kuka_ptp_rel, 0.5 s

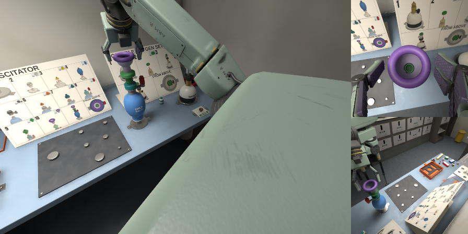R joints 94 107 -55 91 -90 92 31, 655 -399 333, 52 -30 -80, -49 -87 0, 88. Torso joints 584. Base. Camera 204 -69 515, 43 -61 -67, -82 -57 0

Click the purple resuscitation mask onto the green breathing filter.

PTP_REL {A1 6.84, A2 0.93, A3 8.88, A4 7.21, A5 5.79, A6 6.20, A7 3.13}
GRIP(94.2)
